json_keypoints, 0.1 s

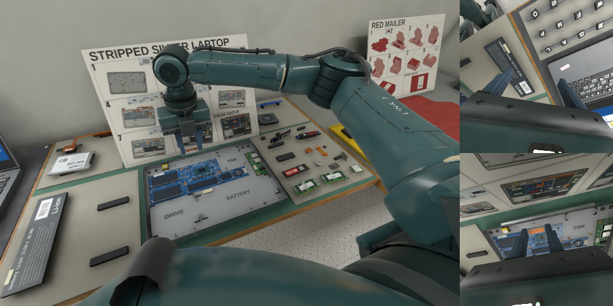R 469 -48 63, -1 0 -100, 2 -100 0, 35. L 369 368 110, 0 0 -100, 60 80 0, 92. Base. Head -20 46. Camera 105 -27 400, 65 -24 -72, -34 -94 0
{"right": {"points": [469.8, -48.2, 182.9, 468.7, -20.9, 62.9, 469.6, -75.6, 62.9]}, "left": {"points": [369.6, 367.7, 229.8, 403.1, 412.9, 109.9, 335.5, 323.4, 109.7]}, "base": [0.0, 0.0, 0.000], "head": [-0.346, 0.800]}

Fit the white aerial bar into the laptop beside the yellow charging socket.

{"right": {"points": [467.5, -21.3, 168.9, 466.9, 0.8, 48.9, 467.6, -42.9, 48.8]}, "left": {"points": [369.7, 367.6, 229.4, 403.1, 412.9, 109.5, 335.4, 323.4, 109.3]}, "base": [0.0, -0.2, 0.000]}
